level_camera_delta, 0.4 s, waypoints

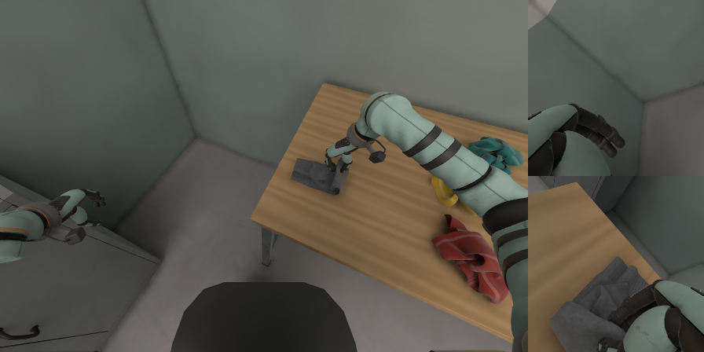R 218 470 332, 33 93 -16, -85 37 39, 3, tips 13 33 103, 18 48 105, 3 49 104. L -394 444 188, -2 100 9, 23 9 -97, 34, tips 13 -16 104, 18 -63 105, 3 -62 105. Base. Head 0 48. Camera 536, 0 83 55, 100 0 0

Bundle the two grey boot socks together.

R488506504487500473497t501513495i499492497m501495499 L500500500500500500500t500500500i500500500m500499500 B500500500 E500500
